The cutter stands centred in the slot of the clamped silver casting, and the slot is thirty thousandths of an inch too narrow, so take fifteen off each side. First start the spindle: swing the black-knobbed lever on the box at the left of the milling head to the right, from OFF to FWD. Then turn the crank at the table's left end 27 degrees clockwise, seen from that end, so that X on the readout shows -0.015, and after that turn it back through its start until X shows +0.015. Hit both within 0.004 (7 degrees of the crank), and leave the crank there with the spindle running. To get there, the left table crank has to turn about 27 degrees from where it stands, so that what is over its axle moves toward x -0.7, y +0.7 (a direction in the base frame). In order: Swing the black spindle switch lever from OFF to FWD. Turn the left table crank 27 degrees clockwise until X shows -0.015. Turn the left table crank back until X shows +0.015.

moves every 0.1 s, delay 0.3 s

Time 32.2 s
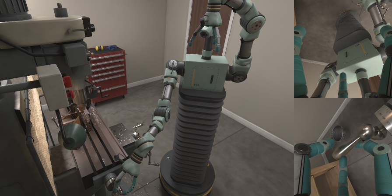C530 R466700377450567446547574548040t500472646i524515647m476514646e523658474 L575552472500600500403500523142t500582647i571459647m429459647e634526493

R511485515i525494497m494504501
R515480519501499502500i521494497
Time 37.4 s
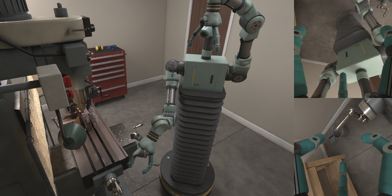C530 R485682395449566446545575549079t500453646i541524647m459524646e537676485 L574552472500600500403500523142t500582647i571459647m429459647e633526493

hold
hold
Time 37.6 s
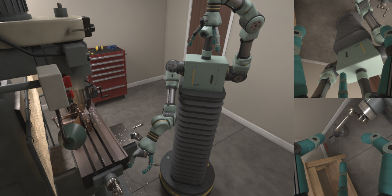C530 R485682395449567446545575549079t500453646i541524647m459524646e537676485 L574552472500600500403500523142t500582647i571459647m429459647e633526493

hold
hold
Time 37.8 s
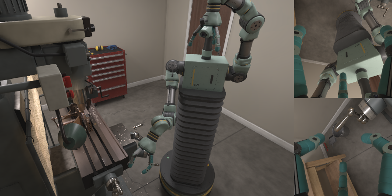C530 R485682395449567446545575549079t500453646i541524647m459524646e537676485 L574552472500600500403500523142t500582647i571459647m429459647e633526493

hold
hold
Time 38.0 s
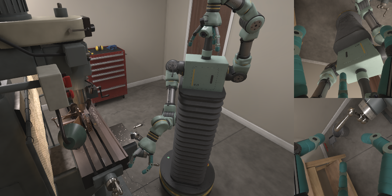C530 R485682395449567446545575549079t500453646i541524647m459524646e537676485 L574552472500600500403500523142t500582647i571459647m429459647e633526493

hold
hold
